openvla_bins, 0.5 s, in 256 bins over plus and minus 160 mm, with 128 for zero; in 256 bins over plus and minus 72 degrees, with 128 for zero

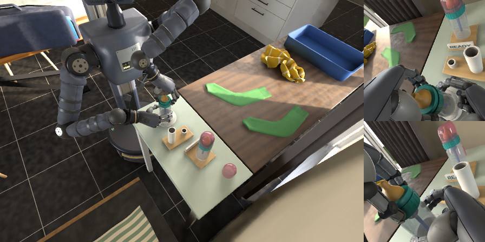R -85 -53 932, 53 -40 75, 80 52 -30, 56, tips 15 11 125, 24 82 125, 6 81 125, -10 40 66, -22 39 60. L -77 -94 884, -12 55 83, -99 -14 -4, 52, tips 17 -13 124, 23 -80 125, 7 -79 125, -10 -43 55, -22 -42 51. Base. Camera 825, 5 -56 -83

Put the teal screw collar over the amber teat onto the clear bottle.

128 128 128 128 128 128 99 129 144 125 127 119 127 128 119 126 128 128 123 129 128 124 128 129 128 123 185 214 99 127 130 129 128 127 128 128 127 129 128 128 128 128 128 128 128 128 128
